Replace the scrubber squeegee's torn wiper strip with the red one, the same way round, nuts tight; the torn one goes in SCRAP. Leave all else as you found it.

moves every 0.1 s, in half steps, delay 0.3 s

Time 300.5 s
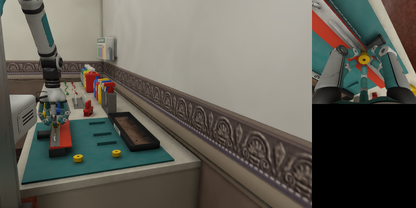C513 R391577501500600500450500586041t500471647i527491647m517523647r483523647l473491647e395436436

R502498499500394500500
R500498500500394500500
R499498498501394502500
R501498497501394502500
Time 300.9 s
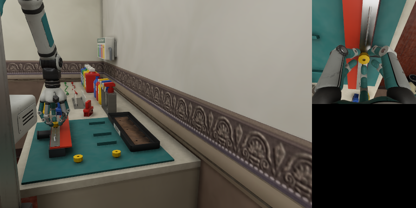C513 R391578501500600500406500535041t500471647i527491647m517523647r483523647l473491647e395436436

R504498499500394500500
R502498499502394499500
R501498497502394499500
R501498497500394500500
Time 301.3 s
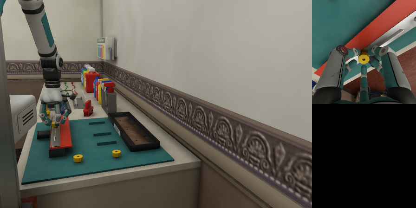C513 R391577501500600500413500451041t500471647i527491647m517523647r483523647l473491647e395436436

R501500497500398500500
R502506499500432500500
R501510497500472500500t500501500i499500500m499499500r501499500l502501500
R501510497t500505500i495501500m497496500r503496500l505502500
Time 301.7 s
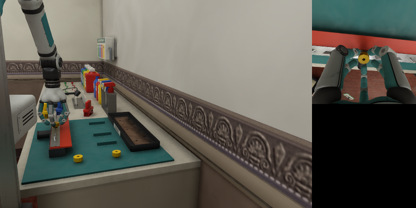C513 R391578501500600500472500404041t500471647i527491647m517523647r483523647l473491647e395436436

R501506497
Rt500505500i495502500m497496500r503496500l505502500
Rt500505500i495502500m497496500r503496500l505502500
Rt500505500i495502500m497496500r503496500l505502500
